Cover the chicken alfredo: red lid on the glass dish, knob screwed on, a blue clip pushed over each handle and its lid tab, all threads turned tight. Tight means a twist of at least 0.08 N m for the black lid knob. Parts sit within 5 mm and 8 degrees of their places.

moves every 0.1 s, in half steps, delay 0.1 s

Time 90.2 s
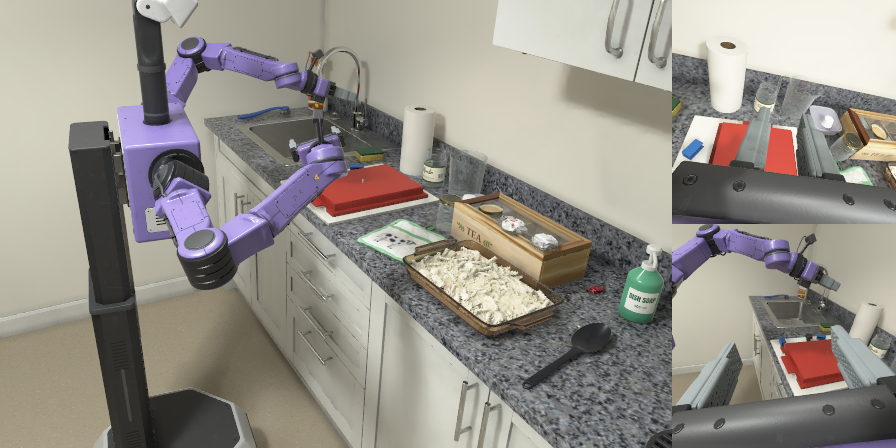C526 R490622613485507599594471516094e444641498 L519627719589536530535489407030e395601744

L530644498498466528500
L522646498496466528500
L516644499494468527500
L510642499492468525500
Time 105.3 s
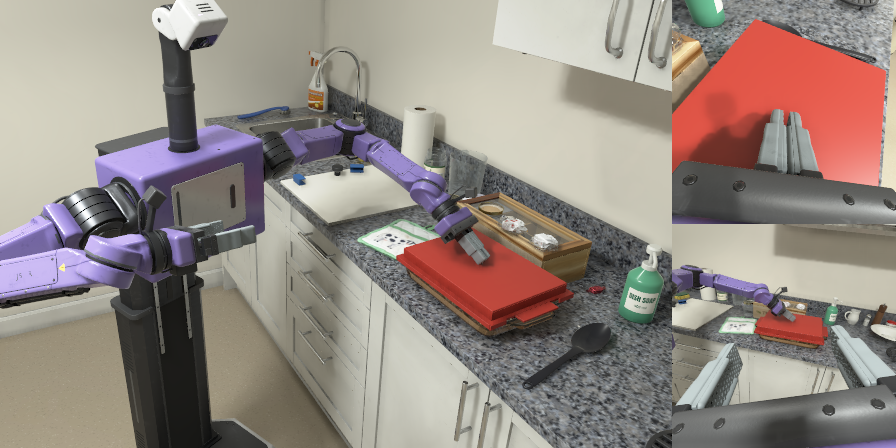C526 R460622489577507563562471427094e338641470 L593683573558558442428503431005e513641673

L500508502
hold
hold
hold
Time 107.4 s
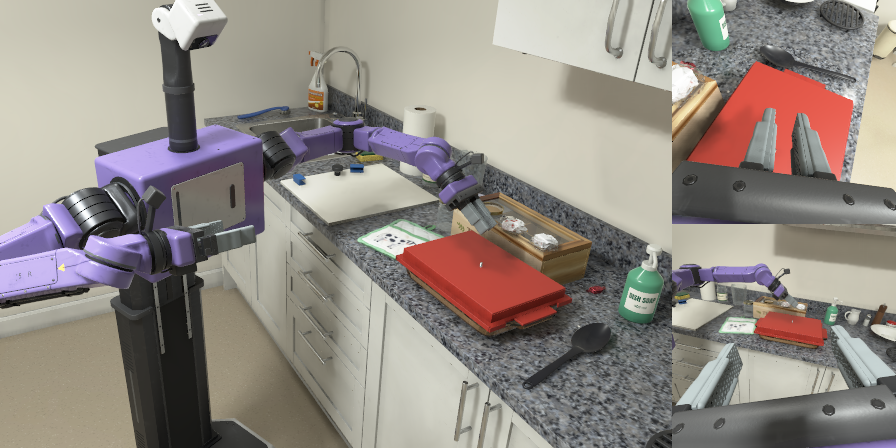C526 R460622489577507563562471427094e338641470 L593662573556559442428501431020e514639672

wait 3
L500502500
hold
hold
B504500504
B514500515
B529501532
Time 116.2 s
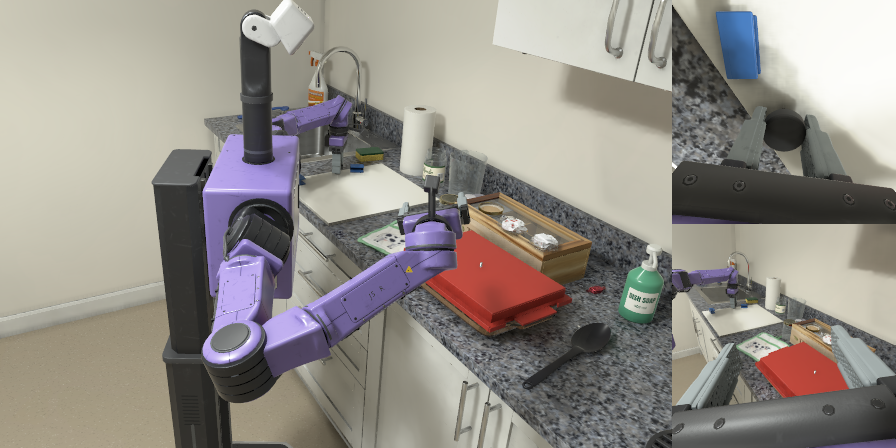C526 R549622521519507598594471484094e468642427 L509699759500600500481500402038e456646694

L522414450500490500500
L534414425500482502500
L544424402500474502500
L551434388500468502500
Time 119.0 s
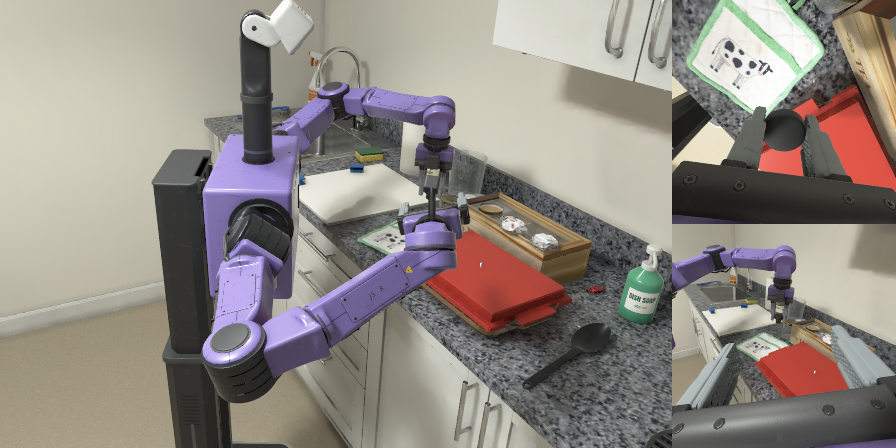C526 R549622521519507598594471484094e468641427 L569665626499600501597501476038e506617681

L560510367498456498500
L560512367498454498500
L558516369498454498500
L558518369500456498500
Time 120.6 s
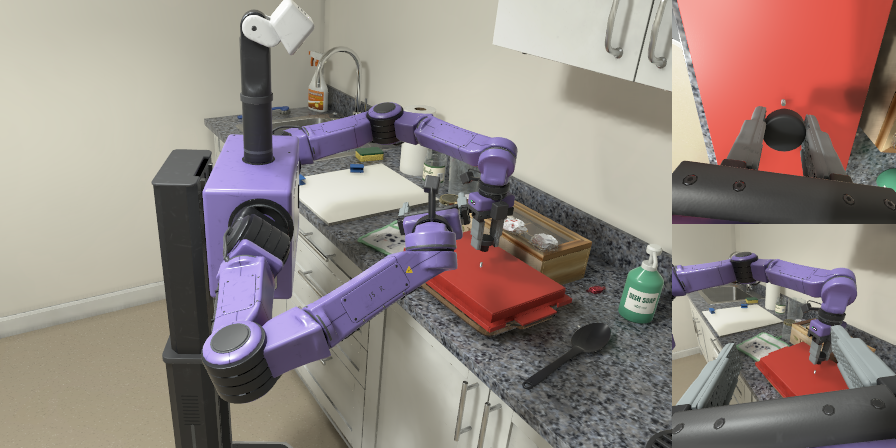C526 R549622520519507598594471484094e468642427 L592673574500600499595500533038e536619637

L516500473
L516500471
L510500479
L505500490
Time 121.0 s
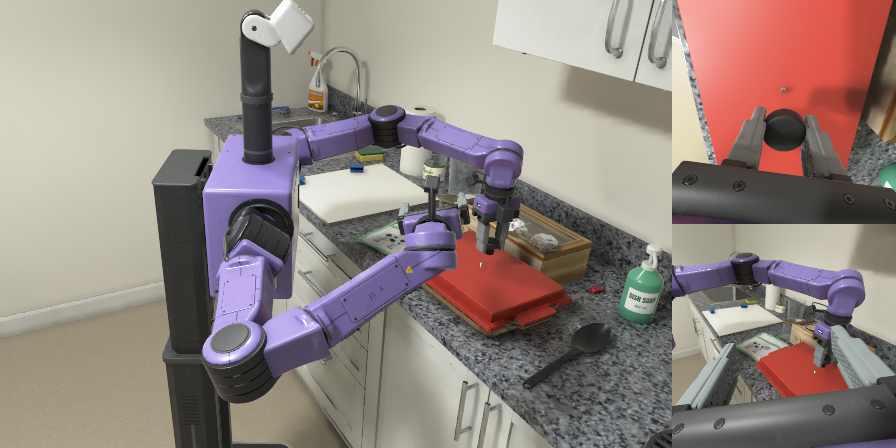C526 R549622520519507598594471484094e468642427 L595673569500600500595500533038e537620631

hold
hold
hold
hold
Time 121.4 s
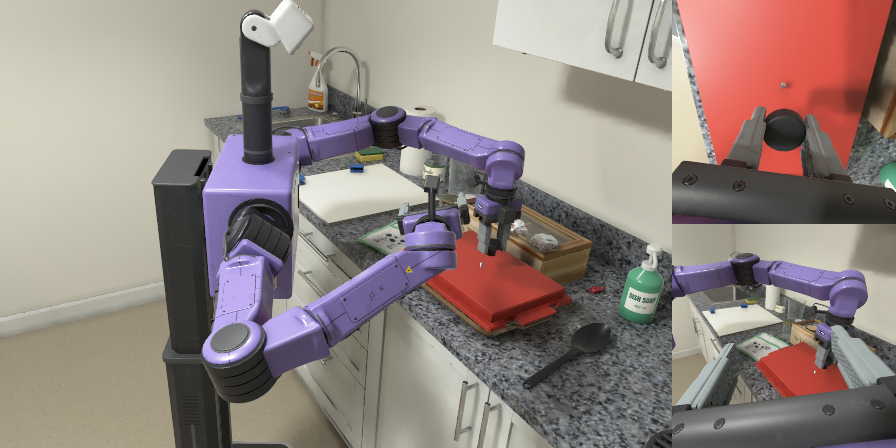C526 R549622521519507598594471484094e468642427 L595673569500600499595500533038e537620630

L495498510
L490498521
L486498529
L484500527
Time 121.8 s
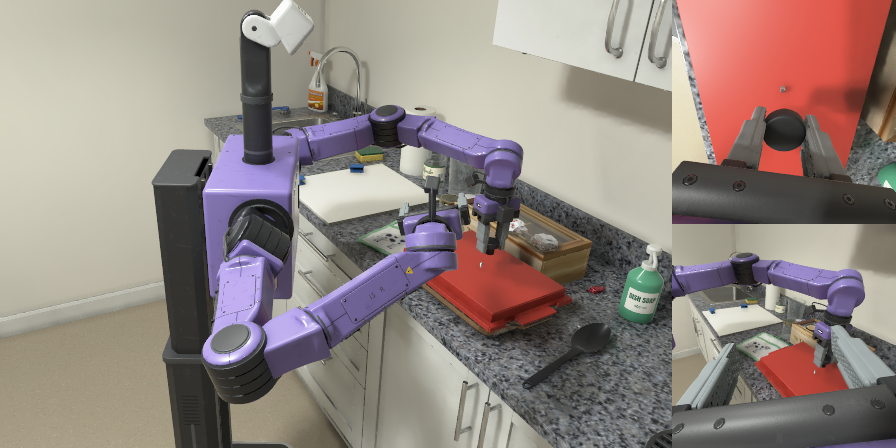C526 R549622520519507598594471484094e468642427 L594673571500600500595500533038e537619632

L487500519
hold
L498500502
hold
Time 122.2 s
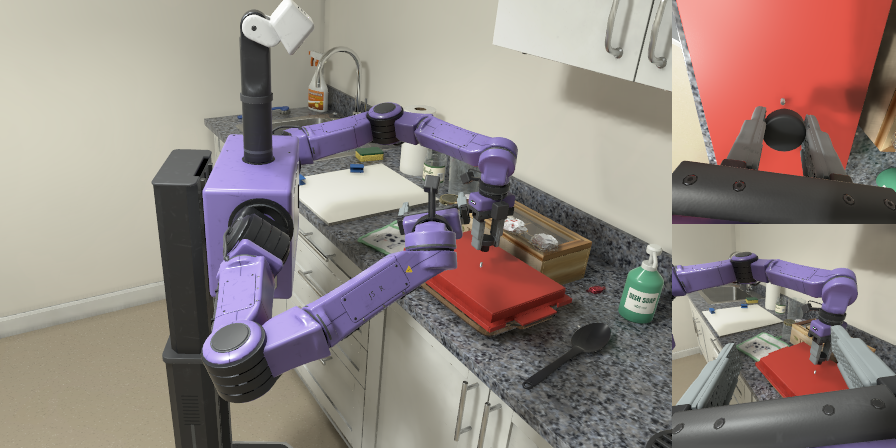C526 R549622521519507598594471484094e468642427 L592673574500600499595500533038e536619637

hold
hold
L498510502
L498520500
L498528500
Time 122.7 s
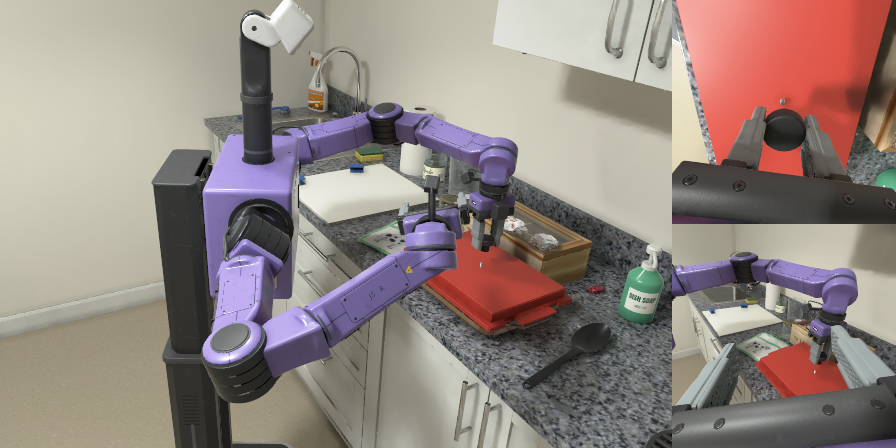C526 R549622521519507598594471484094e468641427 L593674574500600499595500533038e536619637

L498532500502500500500
L498532502
L498528502
L498518502
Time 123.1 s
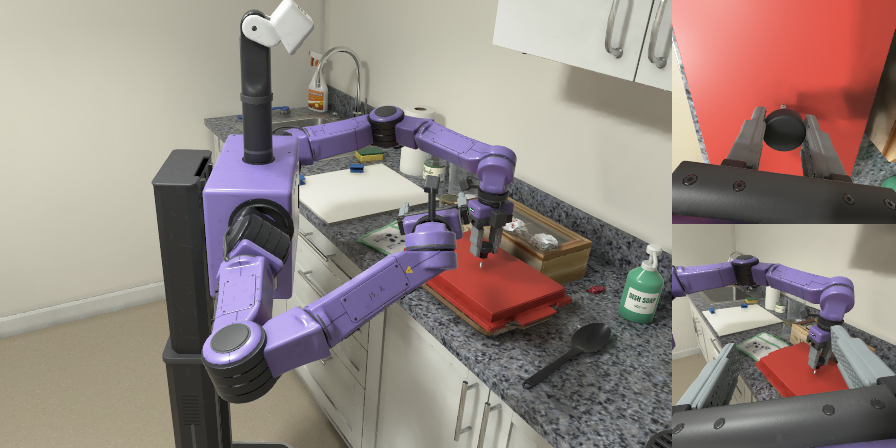C526 R549622520519507598594471484094e468642427 L592679574500600500595500533038e537622637

hold
L500502500
hold
hold
L500502500
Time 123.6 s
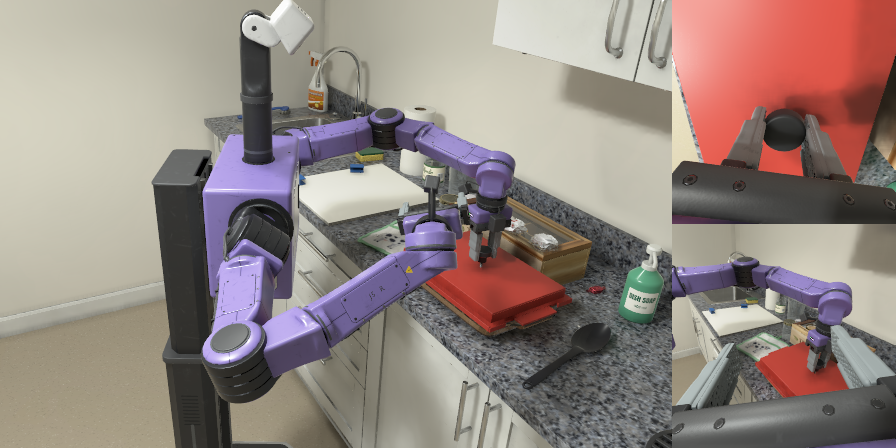C526 R549622520519507598594471484094e468642427 L592681574500600500595500533038e537623638

L500504498
L500508498
L498510498
L498510500
L498510502
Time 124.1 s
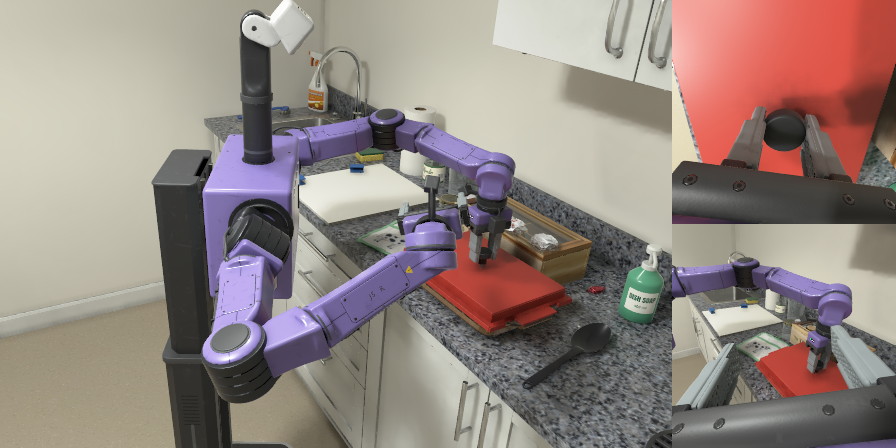C526 R549622520519507598594471484094e468642427 L592682574500600500595500533038e537623637

L500510502
L500510500
L500508500
hold
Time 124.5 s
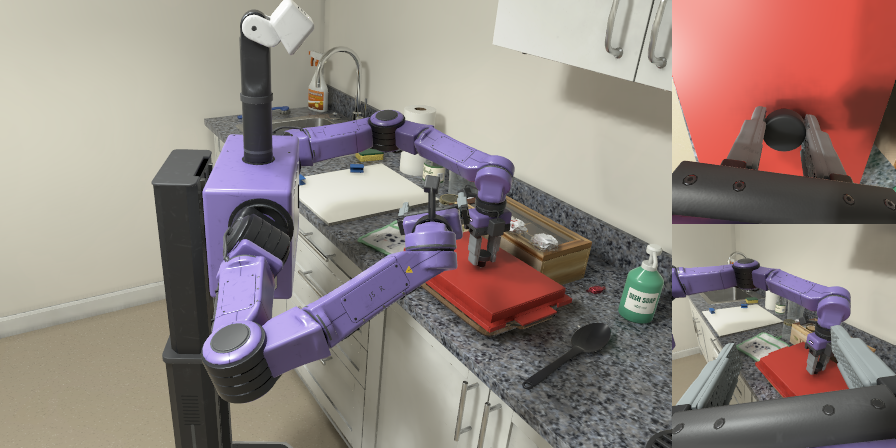C526 R549622520519507598594471484094e468642427 L592684574500600500595500533038e537624638

L500502500498500502500
hold
hold
hold
L500502500498544502500
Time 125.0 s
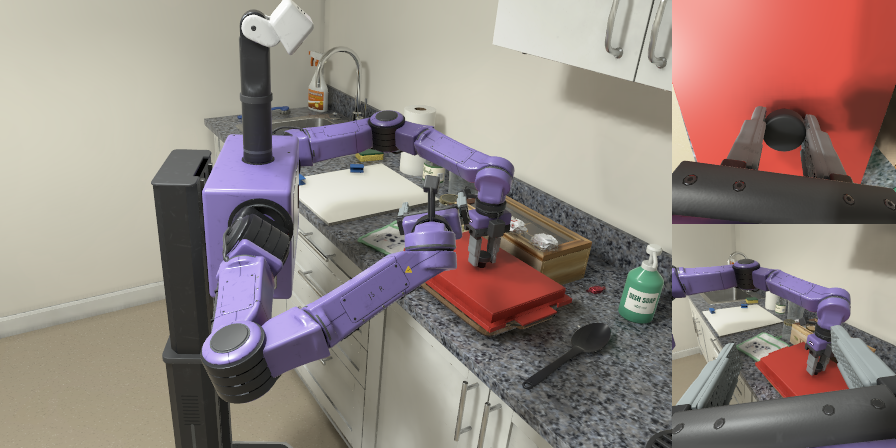C526 R549622520519507598594471484094e468642427 L592684574500600500595500533038e537624638

L500502500498588502500
L500502500500622502500
L500502500500632502500
L500502500500634502500
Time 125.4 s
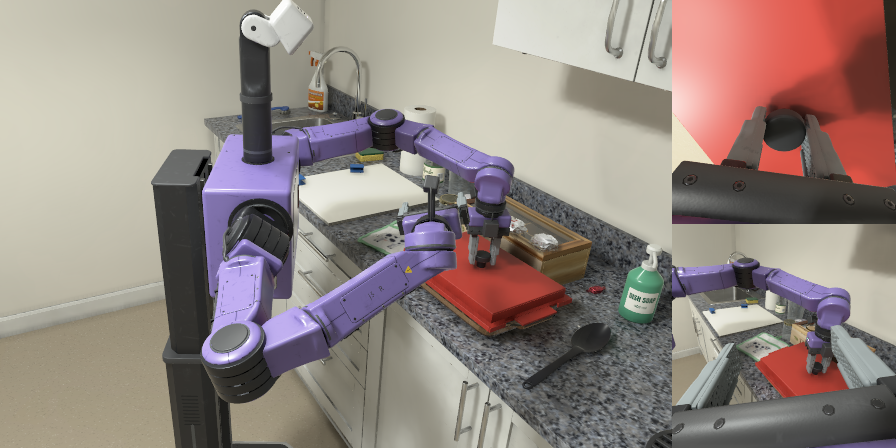C526 R549622520519507598594471484094e468642427 L592684574500600500599500485038e537624637

L502502500500636502500
L502502500500636502500
L502502500500636502500
L500502500500636500500
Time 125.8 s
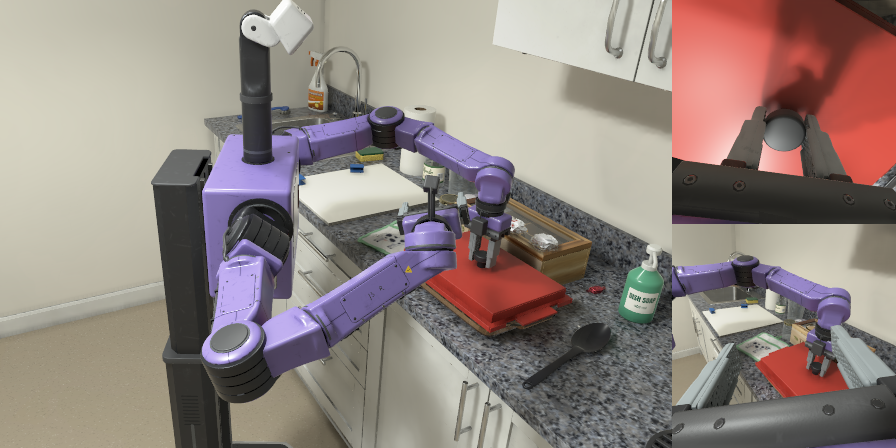C526 R549622520519507598594471484094e468642427 L592684574500600500560500420038e537622637

L500502500500636500500
L500502500500636500500
L500502498500636500500
L500502498500636500500
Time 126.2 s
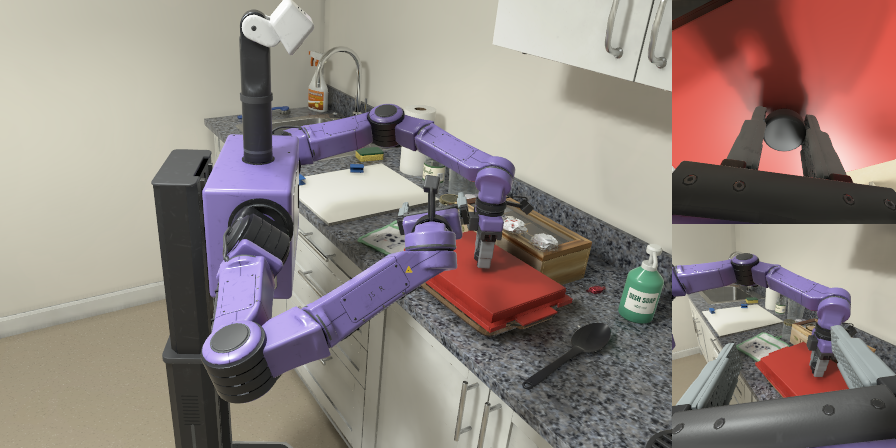C526 R549622520519507598594471484094e468642427 L592684574499600500485500401038e537620636

L500502498500636500500
L500502498500634500500
L500502498500634500500
L500502498498636500500
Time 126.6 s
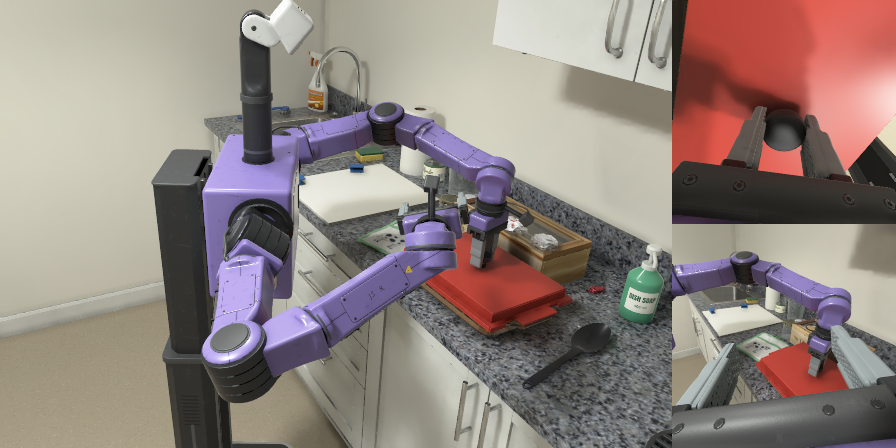C526 R549622521519507598594471484094e468642427 L592684574499600500420500440038e536619636

L500502500498636500500
L500502500498636500500
L500502500500636500500
L498502500500636500500
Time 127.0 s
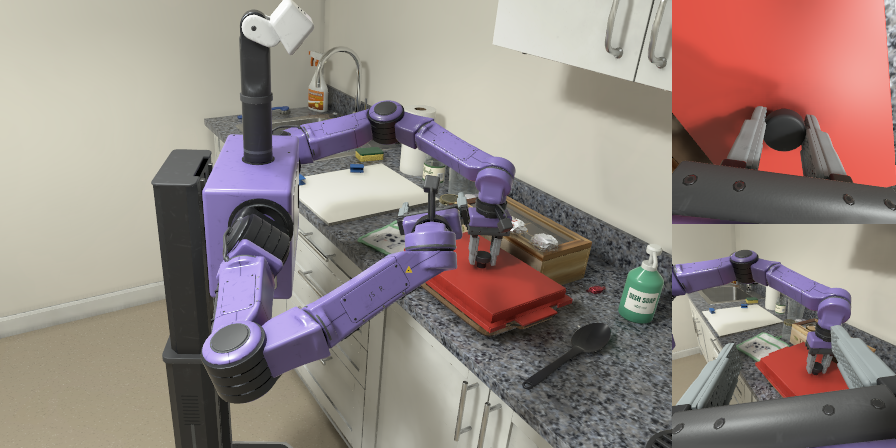C526 R549622520519507598594471484094e468642427 L592684574499600500401499515038e536618635

L498502500498636500500
L498502500498636500500
L498502500498628500500
L498502500500592500500
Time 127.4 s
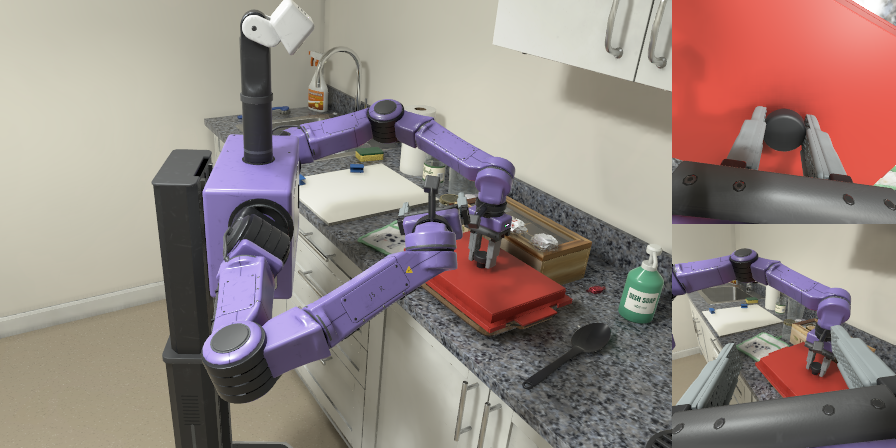C526 R549622520519507598594471484094e468642427 L592684574500600500441500581038e536617635

hold
hold
hold
hold
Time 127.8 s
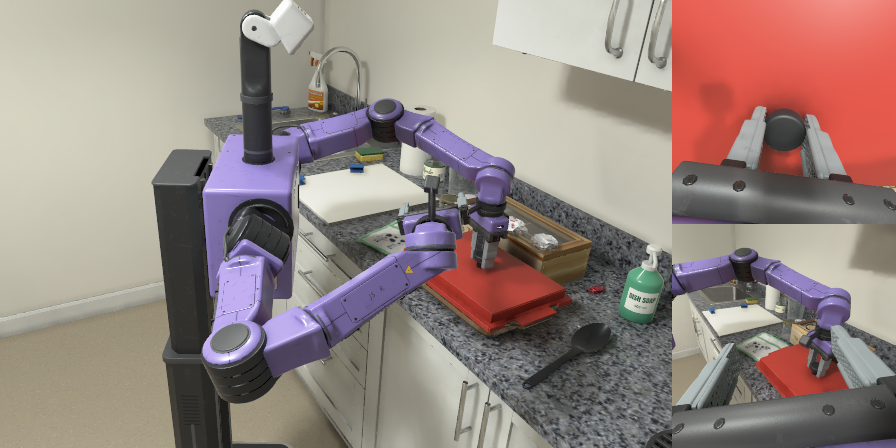C526 R549622520519507598594471484094e468642427 L592684574500600500468500595038e536617635

L500502500500500500510
L500502500500500500509
hold
hold
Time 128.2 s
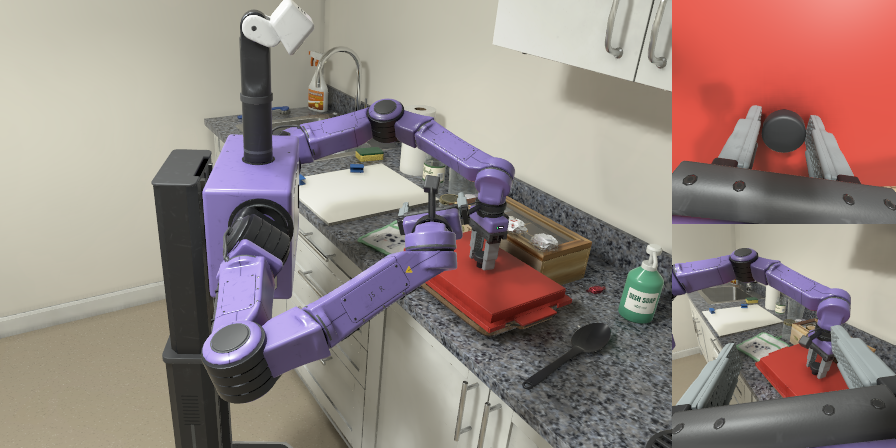C526 R549622520519507598594471484094e468642427 L592685574500600500468500595047e536617635

L500500500498492500500
L500500500500454500500
L500500502500412500500
L500498502500378500500
L500500500500364500500
